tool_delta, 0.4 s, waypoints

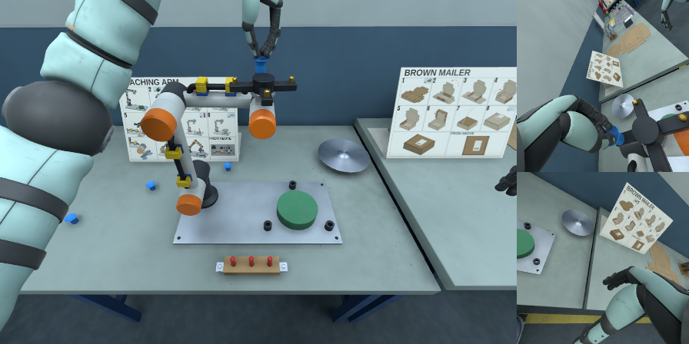R 346 228 166, -19 94 -28, 53 34 77, 81, tips 13 -10 103, 18 89 104, 3 90 105. L 4 118 406, -1 100 1, -86 -1 -51, 5, tips 12 -31 104, 18 -49 106, 3 -48 105. Base. Head 0 36. Camera 554, 0 72 69, 100 0 0

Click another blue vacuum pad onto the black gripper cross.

R501500499t500500500i500500500 L476524479499500495530t500517501i500485500m500484500 B500500500
